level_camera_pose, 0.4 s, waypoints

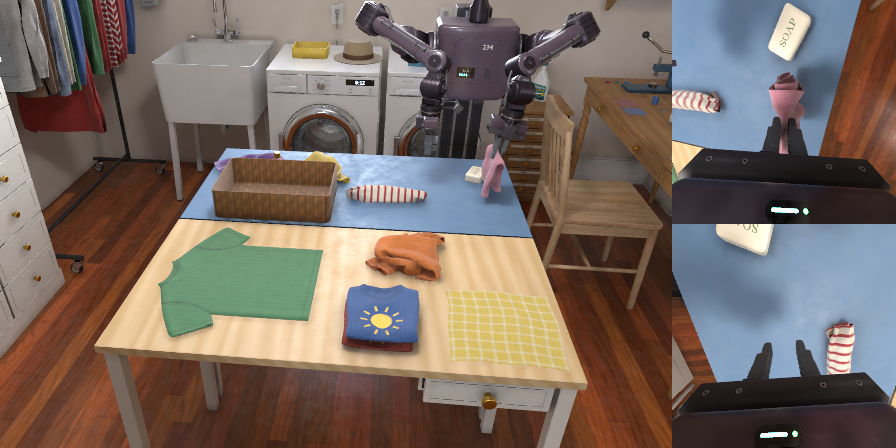R 309 744 1731, 0 100 0, -10 0 -100, 33. L 509 719 1625, -19 98 2, 98 19 -9, 9. Base. Camera 870, 0 51 86, 100 0 0
R577686683500600500490500400033 L627680656481598502598519491009 B500500500

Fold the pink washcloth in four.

L621681657460591503591541492007
